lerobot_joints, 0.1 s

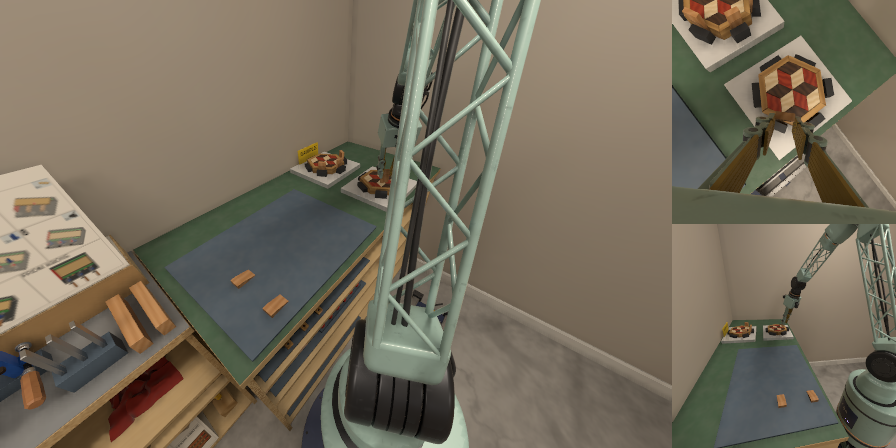R joints 63 21 115 9 25 -26, 390 -655 153, 21 -26 -94, -70 -71 4, 35. Torso joints 23. Base. Head -52 41. Camera 32 144 601, 47 -59 -66, -79 -62 0
{"j1.pos": 62.9, "j2.pos": 21.3, "j3.pos": 114.9, "j4.pos": 9.0, "j5.pos": 24.8, "j6.pos": -26.2, "grip.pos": 20, "t1.pos": 22.8, "forward.pos": 0.0, "left.pos": 0.0, "turn_left.pos": 0.0, "pan.pos": -51.9, "tilt.pos": 41.0}

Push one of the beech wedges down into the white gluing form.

{"j1.pos": 61.6, "j2.pos": 20.6, "j3.pos": 118.3, "j4.pos": 5.1, "j5.pos": 19.6, "j6.pos": -13.3, "grip.pos": 15, "t1.pos": 22.7, "forward.pos": 0.0, "left.pos": 0.0, "turn_left.pos": 0.0, "pan.pos": -51.8, "tilt.pos": 41.1}
